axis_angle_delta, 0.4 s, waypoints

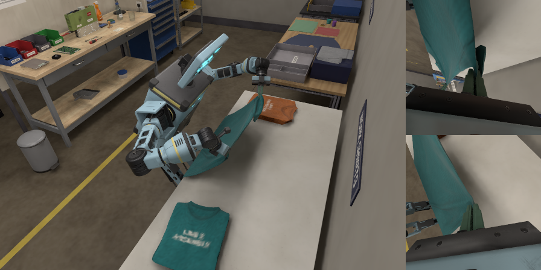R 463 -268 1074, 19 56 -81, 95 -32 1, 2. L 464 282 1079, 21 -66 -72, 95 30 0, 2. Base. Camera 832 -1193 2013, -36 68 -64, 90 44 -3

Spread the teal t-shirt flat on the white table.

right position: -0.1 0.0 0.1; rotation: 0.92 0.15 0.35 0.5; gripper: 0.0
left position: 0.0 -0.1 0.0; rotation: -0.50 -0.81 -0.30 0.4; gripper: 0.0
base: 7.1 0.0 0.0
